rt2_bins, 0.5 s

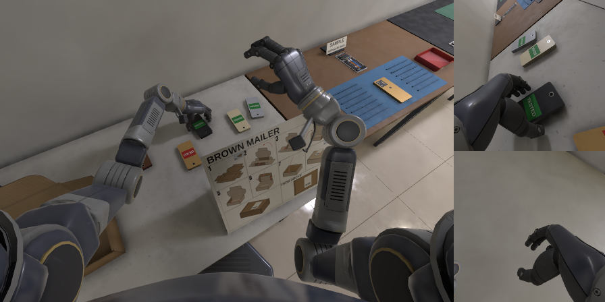R 498 -62 391, 67 66 -34, 25 24 94, 47, tips 15 16 125, 24 77 125, 6 77 125, -10 40 66, -22 39 60. L 628 117 20, -1 0 -100, -57 82 0, 78, tips 15 0 124, 21 -93 125, 4 -93 125, -13 -94 122, -28 -95 107. Base. Head 0 59. Camera 102 0 683, 51 0 -86, 0 -100 0

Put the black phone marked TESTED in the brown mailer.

0 128 128 128 128 128 128 131 128 128 128 128 128 128 128 128 128 128 128 128 128 128 128 128 128 126 128 128 128 79 128 121 128 128 135 128 128 134 129 128 133 128 128 140 130 128 128 128 128 128
